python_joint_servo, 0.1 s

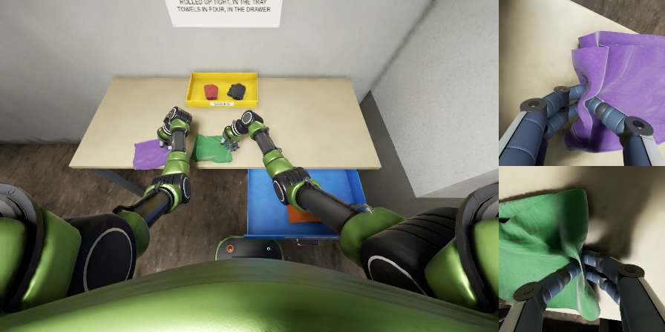R joints -21 33 54 51 -71 100, 615 104 839, 0 21 -98, 0 -98 -21, 0, tips 0 -8 145, 12 7 148, -12 10 147. L joints 8 28 61 -50 -94 -86, 606 403 839, -4 17 -98, -23 96 18, 0, tips 0 11 146, 12 -5 147, -12 -5 147. Torso joints 658. Base. Head 0 63. Camera 98 1 1644, 45 0 -89, 0 -100 0
right.servo_j([-0.373, 0.568, 0.936, 0.890, -1.238, 1.751])
right.gripper.move(0.000)
right.move_thumb(0.000, -0.008, 0.145)
right.move_index(0.012, 0.007, 0.148)
right.move_middle(-0.012, 0.010, 0.147)
left.servo_j([0.136, 0.496, 1.065, -0.874, -1.639, -1.494])
left.gripper.move(0.000)
left.move_thumb(0.000, 0.011, 0.146)
left.move_index(0.012, -0.005, 0.147)
left.move_middle(-0.012, -0.005, 0.147)
torso.move(0.658)
base.move(0.000, 0.000, 0.000)
head.move(0.000, 1.100)

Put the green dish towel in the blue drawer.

right.servo_j([-0.372, 0.559, 0.974, 0.896, -1.255, 1.770])
right.move_thumb(0.000, 0.016, 0.132)
right.move_index(0.012, -0.013, 0.137)
right.move_middle(-0.012, -0.011, 0.138)
left.servo_j([0.127, 0.497, 1.084, -0.903, -1.663, -1.510])
left.move_thumb(0.000, -0.013, 0.132)
left.move_index(0.012, 0.014, 0.137)
left.move_middle(-0.012, 0.014, 0.137)
head.move(0.001, 1.099)
